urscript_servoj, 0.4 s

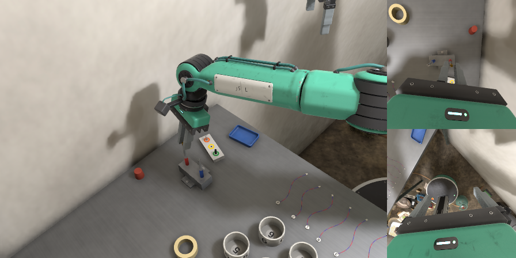R joints -27 133 43 124 -54 76 -125, 435 -249 299, 0 0 -100, 0 -100 0, 110. L joints 95 -13 -118 27 103 -74 67, 823 -31 123, 26 13 -96, 46 -89 0, 15. Torso joints 643. Camera 765 568 818, 3 -68 -73, -99 7 -11
servoj([-0.4706, 2.3140, 0.7580, 2.1659, -0.9487, 1.3306, -2.1777]) # right
rq_move(0) # right
servoj([1.6629, -0.2184, -2.0671, 0.4708, 1.7993, -1.2907, 1.1640]) # left
rq_move(220) # left
set_torso([0.643])

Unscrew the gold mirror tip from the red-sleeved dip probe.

servoj([-0.4661, 2.3137, 0.7590, 2.1622, -0.9438, 1.3359, -2.1811]) # right
servoj([1.7011, -0.0585, -2.0016, 0.7112, 1.8307, -1.1250, 0.5634]) # left
set_torso([0.640])
